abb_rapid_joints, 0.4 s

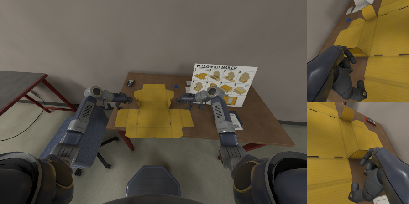R joints 44 37 -44 77 61 -81 -52, 534 -206 74, 0 10 -99, 58 81 9, 27, tips 16 17 106, 16 76 107, 6 44 74, -10 40 66, -21 39 60. L joints 49 42 -57 77 68 -74 -49, 539 195 74, 1 -11 -99, -57 82 -9, 28, tips 16 -17 107, 16 -77 108, 6 -43 75, -10 -40 66, -22 -39 60. Torso joints 610. Base. Head 0 52. Camera 110 0 665, 62 0 -78, 0 -100 0
T_ROB_R: MoveAbsJ [44.2,36.6,-43.9,77.0,60.7,-80.6,-52.3], vmax, fine, tool0;
T_ROB_R: g_MoveTo 27.5;
T_ROB_R: Set_thumb [16.0,17.2,106.4];
T_ROB_R: Set_index [16.3,75.8,107.1];
T_ROB_R: Set_middle [6.3,43.6,74.3];
T_ROB_R: Set_ring [-9.8,40.2,66.2];
T_ROB_R: Set_little [-21.3,39.4,60.1];
T_ROB_L: MoveAbsJ [48.9,41.6,-56.9,76.8,67.8,-73.7,-49.0], vmax, fine, tool0;
T_ROB_L: g_MoveTo 28.1;
T_ROB_L: Set_thumb [15.7,-17.0,106.5];
T_ROB_L: Set_index [16.4,-76.6,107.7];
T_ROB_L: Set_middle [6.4,-43.5,74.6];
T_ROB_L: Set_ring [-9.6,-40.1,65.7];
T_ROB_L: Set_little [-21.6,-39.0,59.6];
Set_torso [610.0];
Set_base [0.0,0.0,0.0];
Set_head [-0.1,51.5];

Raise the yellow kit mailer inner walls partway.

T_ROB_R: MoveAbsJ [56.3,31.7,-44.9,76.7,64.4,-92.0,-74.8], vmax, fine, tool0;
T_ROB_R: g_MoveTo 27.6;
T_ROB_R: Set_thumb [16.5,16.7,106.4];
T_ROB_R: Set_index [16.3,75.9,107.1];
T_ROB_R: Set_middle [6.3,43.5,73.7];
T_ROB_R: Set_ring [-9.8,40.2,65.4];
T_ROB_R: Set_little [-21.1,39.5,60.2];
T_ROB_L: MoveAbsJ [62.0,37.8,-60.2,76.0,73.7,-84.7,-71.9], vmax, fine, tool0;
T_ROB_L: g_MoveTo 28.4;
T_ROB_L: Set_thumb [15.8,-16.6,106.3];
T_ROB_L: Set_index [16.5,-76.7,107.7];
T_ROB_L: Set_middle [6.4,-43.3,74.1];
T_ROB_L: Set_ring [-9.7,-40.2,65.7];
T_ROB_L: Set_little [-21.5,-39.1,59.6];
Set_torso [610.8];
Set_base [0.2,0.0,0.0];
